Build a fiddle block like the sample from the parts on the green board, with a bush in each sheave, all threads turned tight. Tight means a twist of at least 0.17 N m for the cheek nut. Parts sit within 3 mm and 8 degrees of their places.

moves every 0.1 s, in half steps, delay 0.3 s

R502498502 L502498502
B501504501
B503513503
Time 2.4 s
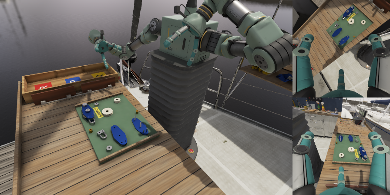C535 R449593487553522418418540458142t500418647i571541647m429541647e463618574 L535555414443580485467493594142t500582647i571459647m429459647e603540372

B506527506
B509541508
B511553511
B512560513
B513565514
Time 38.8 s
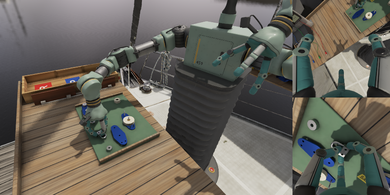C535 R458647384513598486433519572021t500493645i523512646m479511646e471585460 L574555363444581480459493591142t500582647i571459647m429459647e646540327

Rm514494494
Rt500506497i485494494
hold
hold
hold
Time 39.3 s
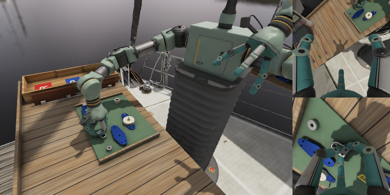C535 R458647384513598486433519572020t500494645i522512646m479511646e471585460 L574555363444581480459493591142t500582647i571459647m429459647e646540327

R503496504i485495494m515495494
hold
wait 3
R505476503502502500500
R513454506502504502500
R542428514505512503500t500505497m516496493
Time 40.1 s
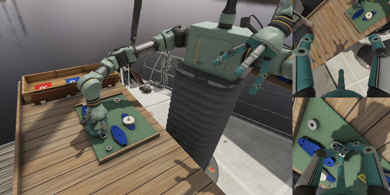C535 R458647384513598486433519572020t500494645i522512646m479511646e471585461 L574555363444581480459493591142t500582647i571459647m429459647e646540327

R576420525507518505500
R615432538509524507500e488488528
R642456546511528506500
R653484549511528506500
R646506546509526507500
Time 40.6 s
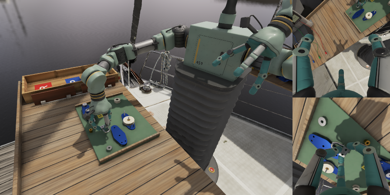C535 R464638386510599488437516576020t500494645i522512646m480511646e469582463 L574555363444581481459493591142t500582647i571459647m429459647e646540327

R615524538507520505500t500504498i484495493m515496494
R579532527
R545528516
Ri484496494
R509506505
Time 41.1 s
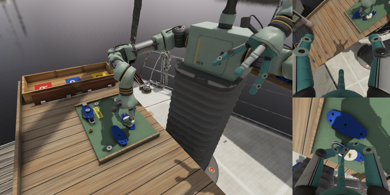C535 R491637395503600492451508587021t500494645i522512646m480511646e469585466 L574555363444581481459493591142t500582647i571459647m429459647e646540327

hold
hold
hold
hold
R501500504498502500500i484496493m516496493
R501502504494502501500t500503498
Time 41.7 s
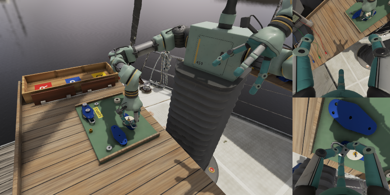C535 R494640396504600493451508587021t500494645i522512646m480511646e469587467 L574555363444581480459493591142t500582647i571459647m429459647e646540327

R501504504
R501506504t500503499
R501506504
R501506504
R500504502
R500504502
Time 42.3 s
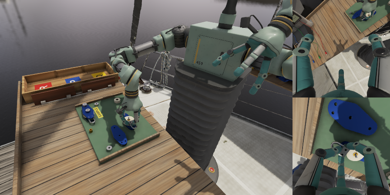C535 R494641396503599490452510587021t500493645i522512646m480511646e469588468 L574555363444581480459493591142t500582647i571459647m429459647e646540327

R500506502
R502508502
R502512502
R502512502
R500514502
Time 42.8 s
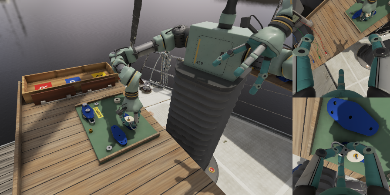C535 R494642396503599490452510587021t500493645i522512646m480511646e470589468 L574555363444581480459493591142t500582647i571459647m429459647e646540327

R500514502
R500514502i483496493m516497493
hold
hold
hold
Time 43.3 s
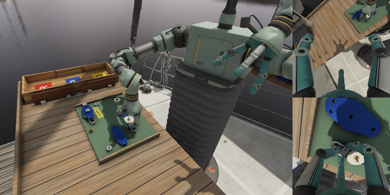C535 R494646396503599490452510587021t500493645i522512646m480511646e470591469 L574555363444581480459493591142t500582647i571459647m429459647e646540327

Rt500502499
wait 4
R500500502
hold
hold
hold
Rt500501500i490498497m509498497
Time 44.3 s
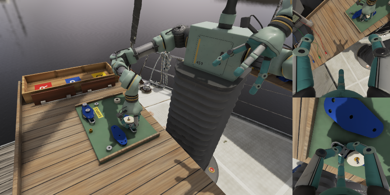C535 R494646396503599490452510587021t500493645i522512646m480511646e470592469 L574555363444581480459493591142t500582647i571459647m429459647e646540327

Rt500501500i499500500m501500500
Rt500499500i501501500m499501500
R502494502t500497500i502501500m498501500
R502482502t500495500i503502500m497502500
R502466502t500488500i506504500m494504500
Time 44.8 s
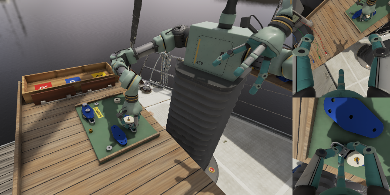C535 R494647396503599490452510587022t500493646i523513646m478512646e470592469 L574555363444581480459493591142t500582647i571459647m429459647e646540327

R500452502t500476500i513508500m488508500e493478495
R500446502t500479500i510506500m491506500e493476493
R500456502t500486500i505503500m496503500e495482495
Ri498499500m502499500
Ri495498500
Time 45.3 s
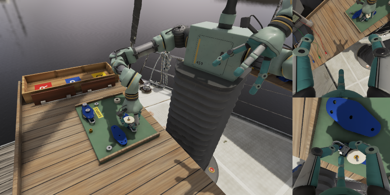C535 R494642396503599490452510587048t500475646i532518646m470517646e470589468 L574555363444581481459493591142t500582647i571459647m429459647e646540327

Ri495497500
Ri497498500
hold
R498496502t500503500i497498500m503498500
R484492500500498502500t500510500i490495500m510494500
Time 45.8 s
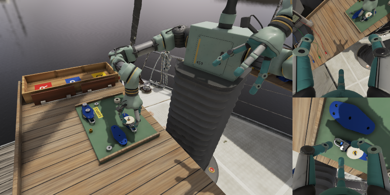C535 R494638396503599490452510587053t500466646i530517646m470517646e469587468 L574555363444581480459493591142t500582647i571459647m429459647e646540327

R463488497t500510500i490495500
R430486492502498502500t500504501i496498500m504498500
R399486486504496501500t500503499i495497498m505497498
R372490482507496503500t500502500i498498500m502499500
R355492479508494503500t500503499i496498499m504498499
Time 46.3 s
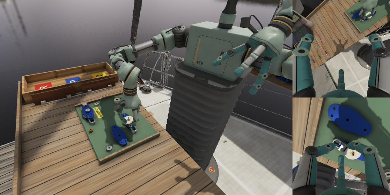C535 R490637395503600491451510587034t500476646i522513646m478512646e468585468 L574555363444581480459493591142t500582647i571459647m429459647e646540327

R347498478509494505500t500506498i492495497m508495497
R347502478509492505500t500501501i499500501m501499501
R355512479509494505500t500501500i498499500m502499500
R370522482507494505500t500505498i493496497m506497497
R403534488t500499501i502501501m498501501
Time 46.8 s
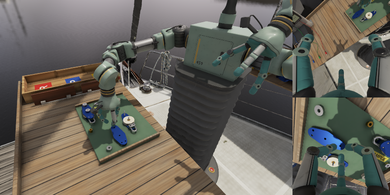C535 R463636391502600496448504585021t500480645i515509644m485509644e468578464 L574555363444581480459493591142t500582647i571459647m429459647e646540327

R437538495503498504500
R467530499
hold
R496504503
hold
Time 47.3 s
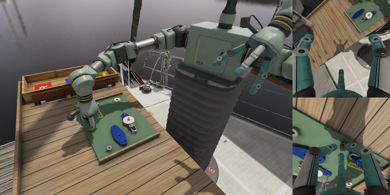C535 R445642388500600500446500584025t500479647i517510646m482510646e471577454 L574555363444581480459493591142t500582647i571459647m429459647e646540327

hold
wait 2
R503502504
R505506503
R505510503
R503512504
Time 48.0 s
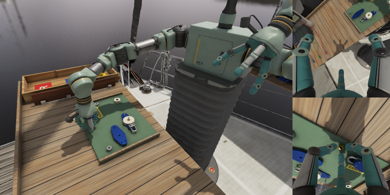C535 R444643388500600500446500584026t500478647i518511646m482510646e471577454 L574555363444581480459493591142t500582647i571459647m429459647e646540327

R503514504
R503514504
R502514502
R502512502
hold
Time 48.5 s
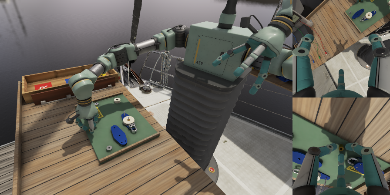C535 R444646388500600500446500584026t500478647i518511646m482510646e471579454 L574555363444581480459493591142t500582647i571459647m429459647e646540327

hold
hold
hold
Rt500505500i496498500m504498500
hold
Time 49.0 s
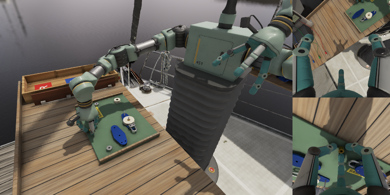C535 R444648388500600500446500584026t500478647i518511646m482510646e472580453 L574555363444581480459493591142t500582647i571459647m429459647e646540327

Rt500505500i496498500m504498500
Rt500505500i496497500m504498500
Rt500505500i496497500m504498500
Rt500501500i499499500m501499500
Rt500505498i494496497m506496497
Rt500510495i488493493m512493493
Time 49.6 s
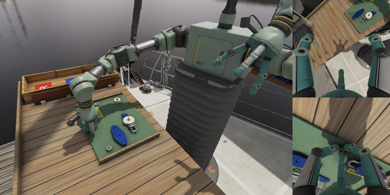C535 R444648388500600500446500584015t500485647i514508647m486508647e472580453 L574555363444581480459493591142t500582647i571459647m429459647e646540327

Rt500511494i487493492m513492492
Ri487493493m513493493
Rt500510495i487492492
hold
Rt500510495i486492492m513493493
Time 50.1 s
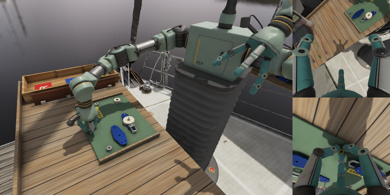C535 R444648388500600500446500584009t500488646i511507646m489506645e472580453 L574555363444581480459493591142t500582647i571459647m429459647e646540327

Rm513493492
R503496504i485492491m514493492
Re505508493
Rt500511494i485491491
R503496504
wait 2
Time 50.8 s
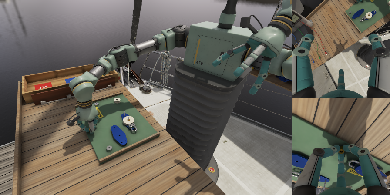C535 R444648388500600500446500584009t500488646i511506646m489506645e472581454 L574555363444581480459493591142t500582647i571459647m429459647e646540327

hold
R505476505500496498500
R510452511500486498500
R530424528500468500500
R556410549500448500500
R583420573500430500500
R602440592500416500500
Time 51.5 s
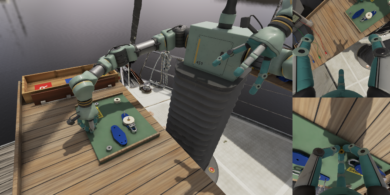C535 R445646389500600500444500583009t500488646i512506646m489506645e471580454 L574555363444581481459493591142t500582647i571459647m429459647e646540327

R616468602500410498500
R620486606500408498500e483494604
R622502606500414498500e489504594
R616512600502422498500e495512579
R595524583502442500500e499514561
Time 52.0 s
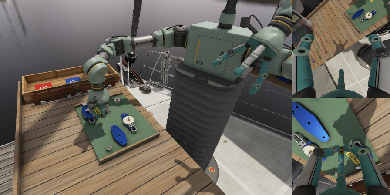C535 R461632403499600499412500547009t500488646i512506646m489506645e464571476 L574555363444581481459493591142t500582647i571459647m429459647e646540327

R569530561502462498500
R541526534
hold
Rm515494492
hold
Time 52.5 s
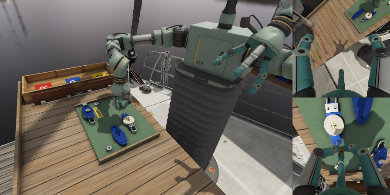C535 R479636419500600499400500506009t500488646i512506646m489506645e463574488 L574555363444581480459493591142t500582647i571459647m429459647e646540327

hold
hold
R502500502
R504502499498500502500
R504506497
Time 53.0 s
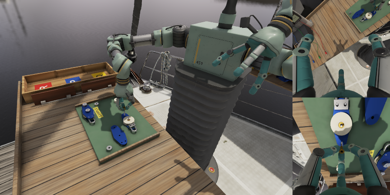C535 R481637420501600500400501504009t500488646i512506646m490507645e464574489 L574555363444581480459493591142t500582647i571459647m429459647e646540327

R504506497
R502506500500500502500
R502506502
Ri484492490m513493492
R502504502
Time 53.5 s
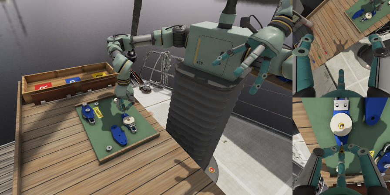C535 R481638420500600499400500504009t500488646i512506646m490507645e464575488 L574555363444581480459493591142t500582647i571459647m429459647e646540327

R500506502
R500510502
R500514502
R500498502
R500496502
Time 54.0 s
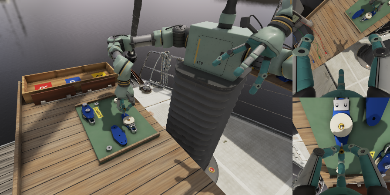C535 R481639420499600499400499504008t500488646i512506646m490506645e464576488 L574555363444581480459493591142t500582647i571459647m429459647e646540327

hold
hold
hold
hold
hold
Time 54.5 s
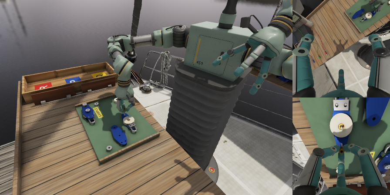C535 R481640420499600500400499504008t500488646i512506645m490506645e464576488 L574555363444581481459493591142t500582647i571459647m429459647e646540327

R502496502
hold
R500498500
R500500500
R502502500
R506502499
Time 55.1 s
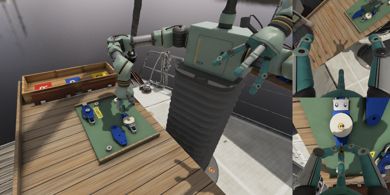C535 R481639420499600500400499504008t500488646i512506645m490506645e464575488 L574555363444581480459493591142t500582647i571459647m429459647e646540327

R506502501
R507502503
R503502506
R501500506
R499498504
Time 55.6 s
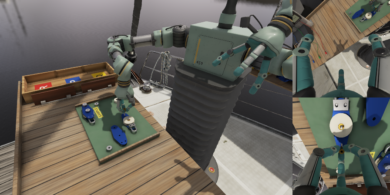C535 R481640420499600500400499504008t500489645i512506645m489506645e464576488 L574555363444581480459493591142t500582647i571459647m429459647e646540327

R496498503
R498498500
R500500498
R502502500
hold
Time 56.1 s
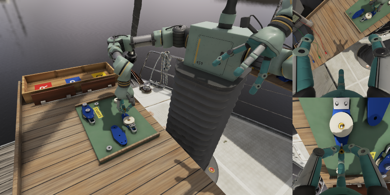C535 R481640420499600500400499504008t500488645i512506645m489506645e464576488 L574555363444581480459493591142t500582647i571459647m429459647e646540327

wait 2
R502498502
hold
R502500502t501510495m513495493
R502506502
R502510502
R502512502
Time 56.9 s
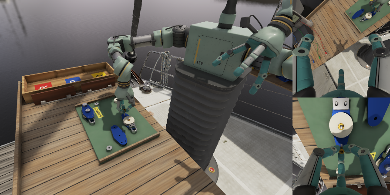C535 R481641420499600500400499504008t500488645i512506645m489506645e464576488 L574555363444581480459493591142t500582647i571459647m429459647e646540327

R502514502
R502514502
R502514502
R502514502
R502514502
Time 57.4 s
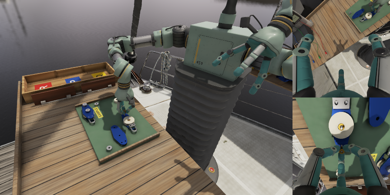C535 R481643420499600500400499504009t500488645i512506645m489506645e464578488 L574555363444581480459493591142t500582647i571459647m429459647e646540327

R502512502
R502508500
Rt501510495i484491490m513494493
Rt501510495
Rt501510495
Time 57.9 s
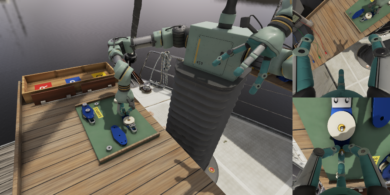C535 R481646420499600500400499504009t500488645i512506645m489506645e465579488 L574555363444581480459493591142t500582647i571459647m429459647e646540327

R502498502t501510495
Rt501510495
Rt501510495
Rt501508496i487493493m511495495
Rt500503498i495497497m504498498
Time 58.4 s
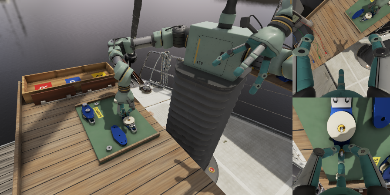C535 R481647420499600500400499504009t500489645i511506645m489506645e465579488 L574555363444581480459493591142t500582647i571459647m429459647e646540327

R500496502498502500500t500499500i501500500m499500500
Rt500498500i502501500m498501500
R500492502500500500500t500497500i502501500m497502500
R500478502t500496500i503502500m497502500
R500460502500498500500t500488500i510506500m490506500
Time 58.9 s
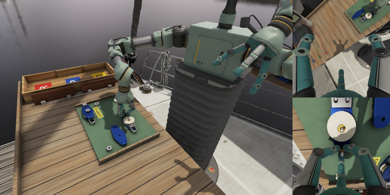C535 R481647420499600499400499504012t500487646i513507646m488507646e465579488 L574555363444581480459493591142t500582647i571459647m429459647e646540327

R496434513t500480501i517510501m483510501
R488416530t500475501i522513501m478512501
R471422567i516509501
R454444602i509506500m490506500
R442474628502500498500
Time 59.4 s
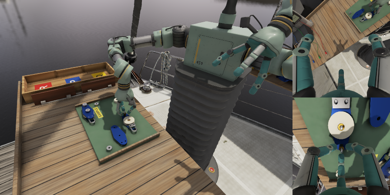C535 R481641420499600499400499504041t500471646i525514646m476514646e464575490 L574555363444581480459493591142t500582647i571459647m429459647e646540327

R435496639
R440522628t500499500
R449546610
R465558576
R481558547
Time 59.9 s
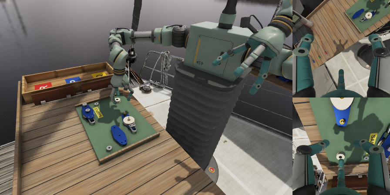C535 R471633440500600499400500504070t500457647i537522647m463522647e466568513 L574555363444581480459493591142t500582647i571459647m429459647e646540327

R493540521
R499522508
hold
R502500502
hold
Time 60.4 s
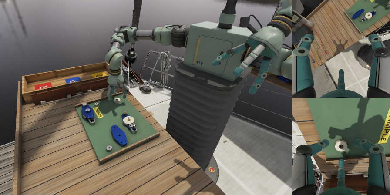C535 R465643452500600499400500504071t500457647i537522647m463522647e469570522 L574555363444581480459493591142t500582647i571459647m429459647e646540327

hold
R502500502t500505500i496497500m504497500
R502504500
R502508500t500505500i496497500m504497500
R502512500t500505500i495497500m505497500
R502512500t500505500i495497500m505498500
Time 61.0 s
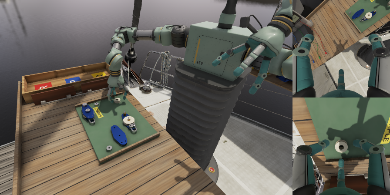C535 R465644453500600499400500504065t500460647i535520647m465520647e469570522 L574555363444581480459493591142t500582647i571459647m429459647e646540327

R502514502t500506500i495497500m505497500
R502514502t500506500i495497500m505497500
R502512502t500506500i495497500m505497500
Rt500506500i495497500m505497500
Rt500506500i495497500m505497500
